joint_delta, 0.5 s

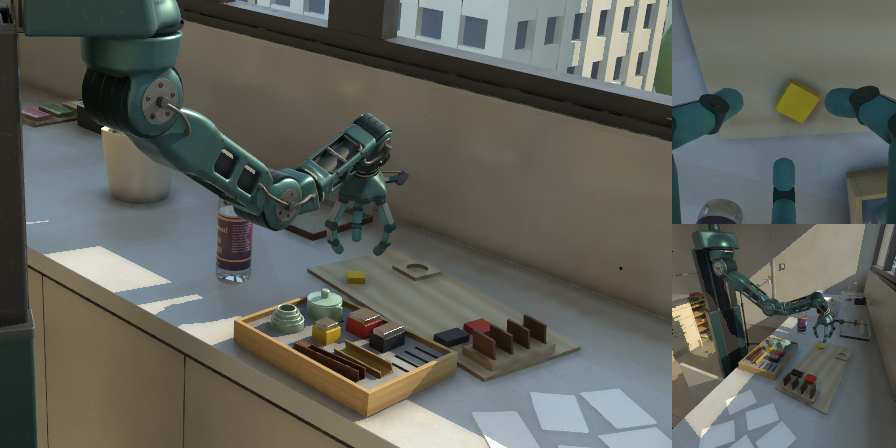R joints -30 47 64 26 -79 140, 561 335 949, 1 0 -100, -31 -95 0, 67, tips 0 -42 153, 36 21 152, -36 21 153. Torso joints 695. Base. Camera -145 -1353 1663, 34 87 -35, 94 -34 7

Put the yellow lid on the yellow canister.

R500483413513593452476t500515497i485492497m515491496
